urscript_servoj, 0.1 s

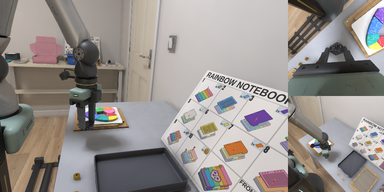R joints 93 14 -22 135 10 32 0, -100 -314 73, 0 0 -100, 84 -54 0, 46. Torso joints 472. Base. Camera -684 -317 349, 91 -29 -29, -28 -96 8
servoj([1.6291, 0.2460, -0.3891, 2.3617, 0.1674, 0.5573, -0.0083])
rq_move(148)
set_torso([0.472])
set_base([0.000, 0.000, 0.0000])

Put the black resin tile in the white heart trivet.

servoj([1.5496, 0.2390, -0.3190, 2.3612, 0.1408, 0.5574, -0.0650])
rq_move(162)
